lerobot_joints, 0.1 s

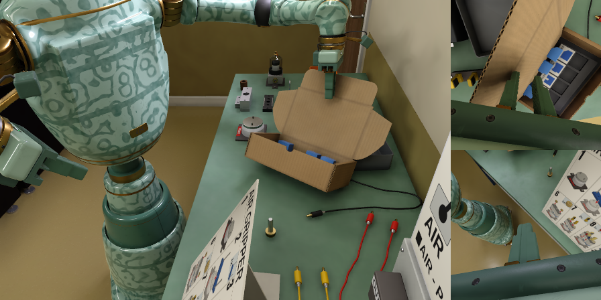R joints 67 60 -36 96 -110 122 -94, 452 -286 334, 0 62 -79, 100 1 0, 0. L joints 69 59 -56 87 -137 112 5, 520 391 202, 13 -12 -98, 30 -94 15, 21. Torso joints 391. Base. Camera 906 -416 642, -58 57 -58, 74 67 -7
{"right_j1.pos": 66.6, "right_j2.pos": 59.7, "right_j3.pos": -36.3, "right_j4.pos": 96.1, "right_j5.pos": -110.3, "right_j6.pos": 122.1, "right_j7.pos": -94.3, "right_grip.pos": 0, "left_j1.pos": 69.1, "left_j2.pos": 59.4, "left_j3.pos": -55.7, "left_j4.pos": 87.0, "left_j5.pos": -136.6, "left_j6.pos": 111.5, "left_j7.pos": 4.7, "left_grip.pos": 19, "t1.pos": 391.1, "forward.pos": 0.0, "left.pos": 0.0, "turn_left.pos": 0.0}

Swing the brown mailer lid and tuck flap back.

{"right_j1.pos": 66.6, "right_j2.pos": 59.7, "right_j3.pos": -36.3, "right_j4.pos": 96.1, "right_j5.pos": -110.3, "right_j6.pos": 122.1, "right_j7.pos": -94.2, "right_grip.pos": 0, "left_j1.pos": 69.2, "left_j2.pos": 60.7, "left_j3.pos": -55.0, "left_j4.pos": 87.9, "left_j5.pos": -136.6, "left_j6.pos": 115.2, "left_j7.pos": 11.9, "left_grip.pos": 19, "t1.pos": 391.1, "forward.pos": 0.0, "left.pos": 0.0, "turn_left.pos": 0.0}
